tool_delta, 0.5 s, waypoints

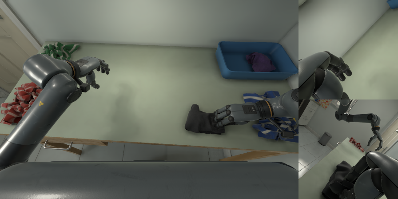R 287 528 190, -38 93 2, -93 -38 2, 2, tips 17 31 122, 24 49 124, 6 49 125, -13 48 121. L -198 437 351, 6 99 15, -34 16 -93, 54, tips 17 -11 123, 27 -82 125, 6 -82 124, -16 -82 121. Base. Head 0 60. Camera 1369, 0 87 50, 100 0 0

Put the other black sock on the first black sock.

R500500500500500500548t499480501i503531500m500533499r497531501 L500500500500500500499t500500500i500500500m500501500r500500500 B500500500 E500500
